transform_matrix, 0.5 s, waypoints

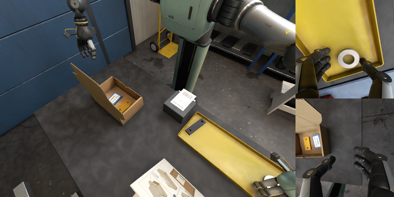R 589 -251 178, 25 17 -95, 4 -98 -17, 47, tips 0 -33 144, 23 31 146, 0 32 147, -23 31 146. L 484 723 21, 1 0 -100, -89 45 -1, 75, tips 0 48 145, 23 -45 146, 0 -45 146, -23 -45 146. Base. Camera 796 423 632, -38 -42 -82, -69 72 -5
right matrix: 0.967 0.038 0.251 0.589 -0.006 -0.985 0.173 -0.251 0.253 -0.169 -0.953 0.178; gripper: 0.047; thumb: 0.000 -0.033 0.144; index: 0.023 0.031 0.146; middle: 0.000 0.032 0.147; ring: -0.023 0.031 0.146
left matrix: -0.452 -0.892 0.007 0.484 -0.892 0.452 -0.002 0.723 -0.002 -0.007 -1.000 0.021; gripper: 0.075; thumb: 0.000 0.048 0.145; index: 0.023 -0.045 0.146; middle: 0.000 -0.045 0.146; ring: -0.023 -0.045 0.146
base: 0.000 0.000 0.000

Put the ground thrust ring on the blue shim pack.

right matrix: 0.967 0.038 0.250 0.589 -0.006 -0.985 0.173 -0.249 0.253 -0.169 -0.953 0.178; index: 0.023 0.032 0.146; middle: 0.000 0.032 0.146
left matrix: -0.459 -0.888 -0.004 0.482 -0.888 0.459 0.003 0.724 -0.001 0.005 -1.000 0.018; gripper: 0.065; thumb: 0.000 0.049 0.145; index: 0.023 -0.033 0.146; middle: 0.000 -0.033 0.146; ring: -0.023 -0.034 0.146
